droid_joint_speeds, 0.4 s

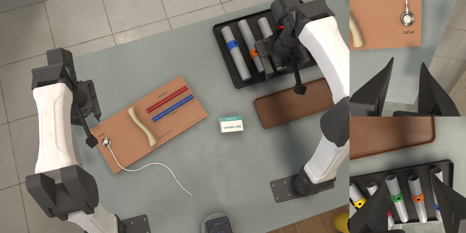R joints 2 26 73 82 92 -1, 398 -295 121, -2 -4 -100, -5 100 -4, 75. L joints 1 24 77 78 90 4, 397 293 110, 0 0 -100, -6 100 0, 46. Camera 163 95 933, 22 -6 -97, -24 -97 0

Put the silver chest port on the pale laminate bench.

[0.00, 0.00, 0.00, 0.00, 0.00, 0.00, 0.00, 0.02, -0.45, 0.88, -0.44, 0.00, 0.44, 0.39]
